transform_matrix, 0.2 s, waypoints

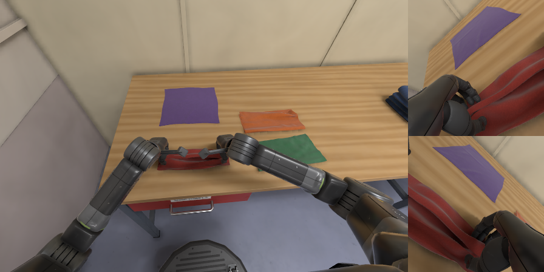R 447 -117 816, 2 0 -100, 100 6 2, 33, tips 16 24 124, 21 71 125, 4 74 125, -13 68 122, -28 70 109. L 459 105 816, 2 0 -100, -100 5 -2, 30, tips 16 -28 124, 21 -71 125, 5 -74 125, -13 -68 121, -28 -69 110. Base. Head -6 49. Camera 85 -8 1389, 63 -7 -77, -10 -99 0
right matrix: -0.058 0.998 0.016 0.447 0.998 0.058 0.004 -0.117 0.003 0.017 -1.000 0.816; gripper: 0.033; thumb: 0.016 0.024 0.124; index: 0.021 0.071 0.125; middle: 0.004 0.074 0.125; ring: -0.013 0.068 0.122; little: -0.028 0.070 0.109
left matrix: -0.047 -0.999 0.021 0.459 -0.999 0.047 0.005 0.105 -0.006 -0.021 -1.000 0.816; gripper: 0.030; thumb: 0.016 -0.028 0.124; index: 0.021 -0.071 0.125; middle: 0.005 -0.074 0.125; ring: -0.013 -0.068 0.121; little: -0.028 -0.069 0.110
base: 0.000 0.000 0.000
head: -0.100 0.849

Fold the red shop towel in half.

right matrix: -0.057 0.998 0.012 0.445 0.998 0.057 0.002 -0.119 0.001 0.012 -1.000 0.820; gripper: 0.038; thumb: 0.015 0.021 0.124; index: 0.021 0.073 0.125; middle: 0.005 0.075 0.125; ring: -0.013 0.072 0.122; little: -0.028 0.073 0.109
left matrix: -0.047 -0.999 0.016 0.457 -0.999 0.047 0.006 0.106 -0.006 -0.016 -1.000 0.820; gripper: 0.035; thumb: 0.015 -0.023 0.124; middle: 0.004 -0.073 0.125; ring: -0.013 -0.071 0.122; little: -0.028 -0.072 0.110
